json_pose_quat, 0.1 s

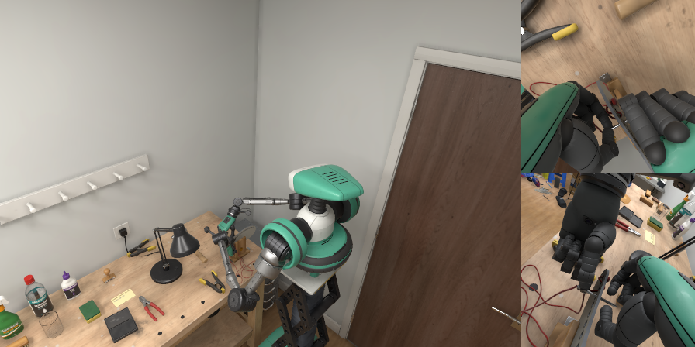R 460 106 146, -18 9 -98, 1 100 9, 6, tips 17 32 106, 18 63 108, 6 44 74, -10 40 66, -22 39 60. L 421 99 149, 19 -91 -36, -4 -38 93, 0, tips 17 -38 106, 19 -51 108, 6 -45 63, -10 -43 56, -22 -42 51. Base. Camera -566 968 1406, 58 -62 -52, -72 -70 3
{"right": {"position": [0.460, 0.106, 0.146], "rotation": [0.088, 0.001, -0.995, -0.043], "gripper": 0.006, "thumb": [0.017, 0.032, 0.106], "index": [0.018, 0.063, 0.108], "middle": [0.006, 0.044, 0.074], "ring": [-0.010, 0.040, 0.066], "little": [-0.022, 0.039, 0.060]}, "left": {"position": [0.421, 0.099, 0.149], "rotation": [0.557, 0.825, 0.037, 0.091], "gripper": 0.000, "thumb": [0.017, -0.038, 0.106], "index": [0.019, -0.051, 0.108], "middle": [0.006, -0.045, 0.063], "ring": [-0.010, -0.043, 0.056], "little": [-0.022, -0.042, 0.051]}, "base": [0.000, 0.000, 0.000]}

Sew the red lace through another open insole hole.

{"right": {"gripper": 0.000, "thumb": [0.017, 0.037, 0.106], "index": [0.018, 0.058, 0.108], "middle": [0.006, 0.044, 0.073], "little": [-0.021, 0.039, 0.059]}, "left": {"position": [0.420, 0.099, 0.150], "thumb": [0.020, -0.055, 0.095], "index": [0.023, -0.035, 0.095], "ring": [-0.010, -0.043, 0.057], "little": [-0.021, -0.042, 0.052]}}
